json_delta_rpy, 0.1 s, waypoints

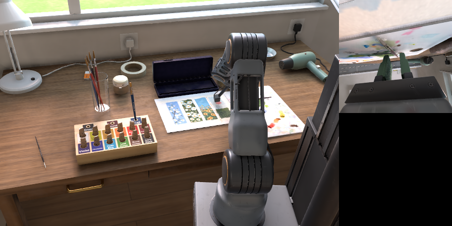R -51 -520 31, -67 -22 -71, 31 -95 -1, 22. Base. Camera 256 614 794, 1 -79 -61, -100 -3 3

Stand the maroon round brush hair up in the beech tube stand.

{"arm": {"position": {"x": 0.0, "y": 0.0, "z": -7.1}, "rotation": {"roll": -0.2, "pitch": -0.2, "yaw": -0.6}, "grip": 0.20}, "base": {"forward": 0.1, "left": 0.0, "turn_left": -0.1}}
